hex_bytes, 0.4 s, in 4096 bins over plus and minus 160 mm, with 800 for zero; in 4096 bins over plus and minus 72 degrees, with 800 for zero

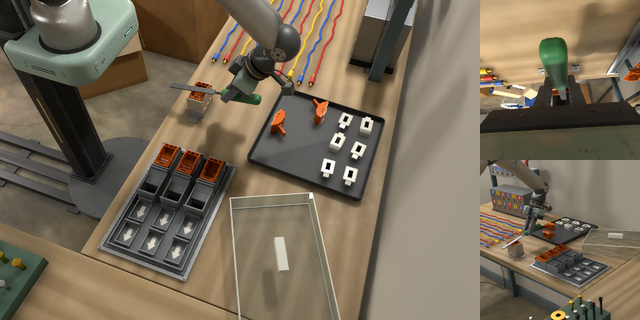R -16 720 709, -50 84 19, -35 0 -94, 26. Base. Camera 814, 1 82 57, 100 -2 0

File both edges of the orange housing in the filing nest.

72373A8C57FE82E7FFD29800800800
